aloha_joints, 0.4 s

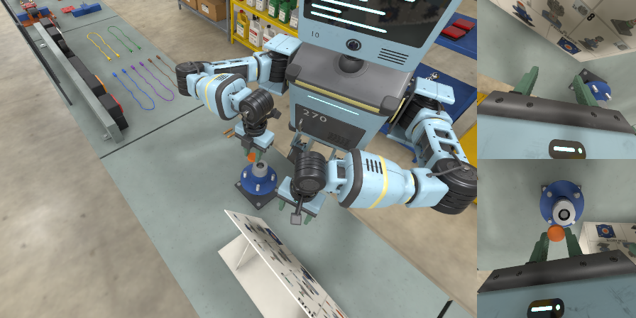R joints 119 40 -77 118 102 -102 -94, 406 -151 216, 1 1 -100, 9 100 1, 32. L joints 127 17 -94 86 -77 92 -113, 510 49 196, 0 1 -100, -2 -100 -1, 68. Torso joints 438. Base. Camera 870 84 882, -51 -32 -80, -53 85 0
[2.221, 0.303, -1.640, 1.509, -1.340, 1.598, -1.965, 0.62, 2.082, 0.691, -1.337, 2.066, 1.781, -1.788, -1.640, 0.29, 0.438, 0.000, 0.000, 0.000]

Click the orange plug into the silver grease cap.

[2.225, 0.302, -1.638, 1.509, -1.340, 1.600, -1.963, 0.62, 2.163, 0.657, -1.408, 2.178, 1.848, -1.707, -1.503, 0.00, 0.437, 0.000, 0.000, 0.000]
